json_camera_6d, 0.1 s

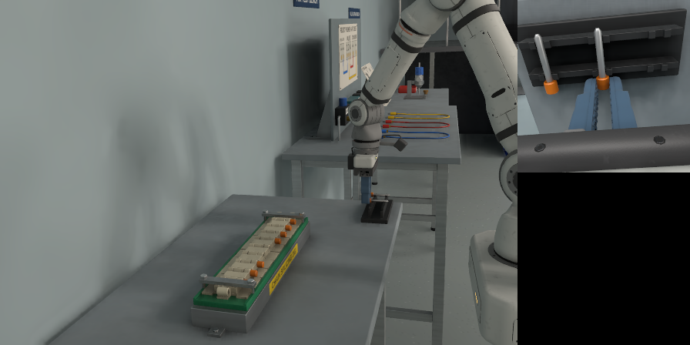R 278 65 1395, 5 96 26, -32 26 -91, 11. Camera 476, -6 -96 -26
{"arm": {"position": [0.278, 0.065, 1.395], "rotation": [0.947, 0.036, -0.318, -0.316, 0.263, -0.911], "gripper": 0.011}}

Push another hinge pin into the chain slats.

{"arm": {"position": [0.278, 0.063, 1.395], "rotation": [0.949, 0.035, -0.314, -0.312, 0.263, -0.913], "gripper": 0.000}}
